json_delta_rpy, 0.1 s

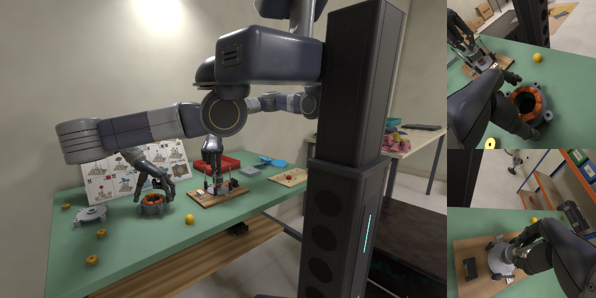R 319 65 101, -2 -1 -100, -73 69 1, 14, tips 15 31 124, 24 61 126, 6 59 126, -10 43 56, -22 42 51. L 360 306 42, -26 17 -95, 57 82 0, 96, tips 15 12 123, 24 -106 124, 6 -106 126, -10 -40 66, -21 -39 59. Base. Camera -312 503 388, 78 -58 -26, -60 -80 -2

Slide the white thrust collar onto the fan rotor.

{"right": {"position": {"x": 0.0, "y": 0.4, "z": 20.3}, "grip": 0.25, "thumb": {"thumb_x": -0.1, "thumb_y": -1.7, "thumb_z": 0.0}, "index": {"index_x": -0.1, "index_y": 3.8, "index_z": 0.0}, "middle": {"middle_x": 0.0, "middle_y": 5.9, "middle_z": -0.1}, "ring": {"ring_x": 0.3, "ring_y": -1.5, "ring_z": 3.5}, "little": {"little_x": 0.6, "little_y": -2.0, "little_z": 1.9}}, "left": {"position": {"x": -0.1, "y": -0.2, "z": -1.3}}}
